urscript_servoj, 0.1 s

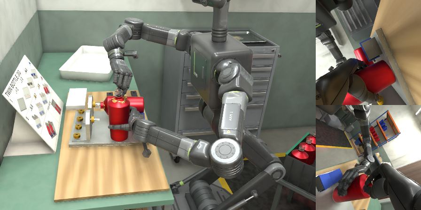R joints 102 32 -92 102 127 -42 -61, 429 56 214, 21 36 -91, -38 89 26, 0, tips 15 38 124, 16 53 125, 6 44 71, -10 41 63, -21 40 56. L joints 46 59 -59 114 129 -32 -151, 444 81 97, 73 -62 -29, 66 75 3, 70, tips 16 1 125, 21 -85 126, 4 -84 126, -13 -84 122, -27 -99 105. Torso joints 249. Base. Camera 554 1194 762, -21 -86 -46, -98 21 5
servoj([1.7789, 0.5593, -1.6000, 1.7838, 2.2131, -0.7365, -1.0638]) # right
rq_move(255) # right
set_thumb([0.015, 0.038, 0.124]) # right
set_index([0.016, 0.053, 0.125]) # right
set_middle([0.006, 0.044, 0.071]) # right
set_ring([-0.010, 0.041, 0.063]) # right
set_little([-0.021, 0.040, 0.056]) # right
servoj([0.7990, 1.0217, -1.0366, 1.9904, 2.2464, -0.5535, -2.6362]) # left
rq_move(70) # left
set_thumb([0.016, 0.001, 0.125]) # left
set_index([0.021, -0.085, 0.126]) # left
set_middle([0.004, -0.084, 0.126]) # left
set_ring([-0.013, -0.084, 0.122]) # left
set_little([-0.027, -0.099, 0.105]) # left
set_torso([0.249])
set_base([0.000, 0.000, 0.0000])

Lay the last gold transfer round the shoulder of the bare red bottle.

servoj([1.7779, 0.5578, -1.6017, 1.7818, 2.2115, -0.7358, -1.0645]) # right
rq_move(254) # right
set_thumb([0.015, 0.033, 0.124]) # right
set_index([0.016, 0.054, 0.125]) # right
set_ring([-0.010, 0.041, 0.062]) # right
servoj([0.8015, 1.0217, -1.0383, 1.9906, 2.2447, -0.5542, -2.6333]) # left
rq_move(109) # left
set_thumb([0.015, -0.040, 0.122]) # left
set_index([0.021, -0.063, 0.123]) # left
set_middle([0.005, -0.072, 0.124]) # left
set_ring([-0.012, -0.077, 0.121]) # left
set_base([0.000, 0.000, 0.0001])
